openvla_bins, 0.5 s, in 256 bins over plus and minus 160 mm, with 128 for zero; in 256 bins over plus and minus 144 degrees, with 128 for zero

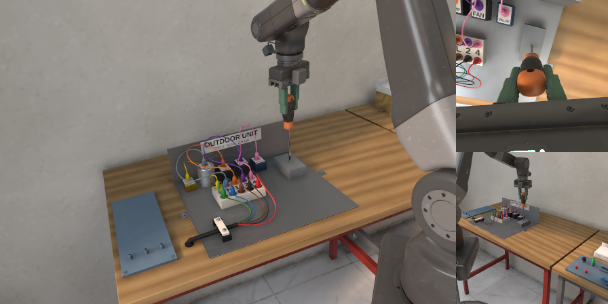R 170 -125 964, 7 87 50, 77 -36 52, 31. Base. Camera 1333, -10 -88 -46

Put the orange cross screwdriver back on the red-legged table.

160 92 137 122 137 128 50 128 128 128
